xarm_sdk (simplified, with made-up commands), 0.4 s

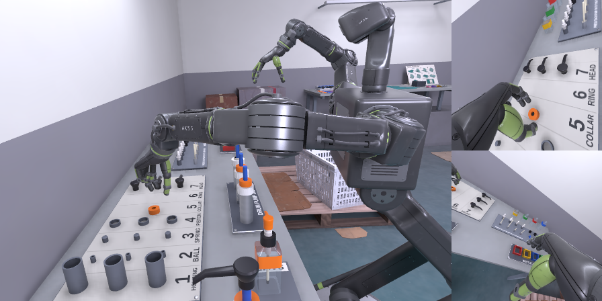R 329 -344 334, 0 0 -100, 100 0 0, 96, tips 15 -12 123, 21 106 124, 4 106 125, -13 107 122, -28 104 102. L 615 189 76, -2 1 -100, -88 48 2, 43, tips 15 -18 124, 24 -76 125, 6 -76 125, -10 -40 66, -21 -39 60. Base. Camera 281 833 413, 20 -93 -31, -98 -19 -4
right.set_servo_cartesian([328.7, -344.3, 334.0, -179.9, -0.1, 90.0])
right.set_gripper_position(850)
right.move_thumb(14.9, -12.0, 123.1)
right.move_index(21.1, 105.6, 124.2)
right.move_middle(3.9, 106.3, 125.3)
right.move_ring(-12.5, 106.7, 121.6)
right.move_little(-28.2, 104.3, 102.2)
left.set_servo_cartesian([615.5, 189.2, 76.2, 178.9, 0.0, -118.7])
left.set_gripper_position(382)
left.move_thumb(14.7, -17.7, 124.0)
left.move_index(24.0, -75.7, 125.1)
left.move_middle(6.0, -75.9, 125.0)
left.move_ring(-10.1, -40.5, 66.1)
left.move_little(-21.2, -38.8, 60.1)
base.move(0.0, 0.0, 0.0)

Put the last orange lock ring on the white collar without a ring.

right.set_servo_cartesian([328.9, -344.3, 333.8, -179.9, -0.1, 90.0])
left.set_servo_cartesian([639.1, 197.1, 43.4, 179.5, 0.3, -118.7])
left.set_gripper_position(379)
left.move_thumb(14.8, -17.8, 124.0)
left.move_index(24.0, -75.3, 125.1)
left.move_middle(5.9, -76.0, 124.9)
left.move_ring(-10.1, -40.4, 65.4)
left.move_little(-20.9, -38.7, 60.1)
